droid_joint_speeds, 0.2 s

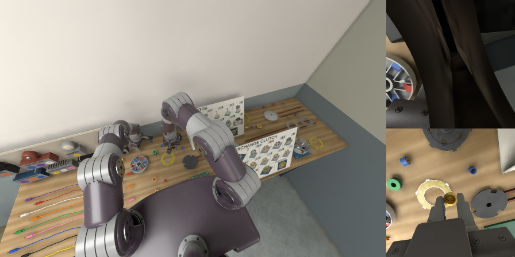R joints -21 50 27 85 1 18 31, 438 -45 945, 0 1 -100, -19 -98 -1, 24. L joints -5 71 26 48 -17 32 78, 563 176 888, 8 15 -99, 86 -51 -1, 40. Torso joints 889. Base. Camera 9 -27 1754, 54 -19 -82, -34 -94 0

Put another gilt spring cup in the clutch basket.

[0.01, -0.01, 0.01, 0.01, 0.01, -0.01, -0.01, 0.87, -0.01, 0.16, -0.02, -0.10, -0.04, -0.05, 0.04, 0.57, 0.000, 0.000, 0.000, 0.00]
